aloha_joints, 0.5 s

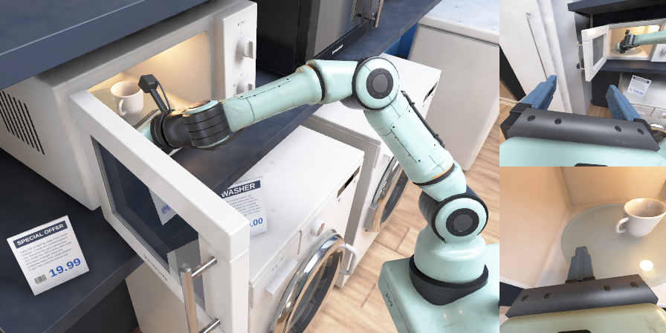R joints 10 26 22 76 85 -48 80, 628 -333 1183, 76 -49 -43, -55 -84 0, 0. L joints 9 -63 -11 135 46 49 90, 185 226 1295, 89 -43 -13, -45 -85 -27, 94. Torso joints 337. Camera 480 364 1692, -12 -75 -65, -99 15 1
[0.151, -1.106, -0.184, 2.355, 0.801, 0.854, 1.575, 1.00, 0.173, 0.456, 0.391, 1.325, 1.484, -0.844, 1.395, 0.00, 0.337]

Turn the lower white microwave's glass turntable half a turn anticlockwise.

[0.151, -1.107, -0.184, 2.355, 0.800, 0.855, 1.576, 1.00, 0.187, 0.753, 0.417, 0.802, 1.601, -0.778, 1.047, 0.00, 0.337]
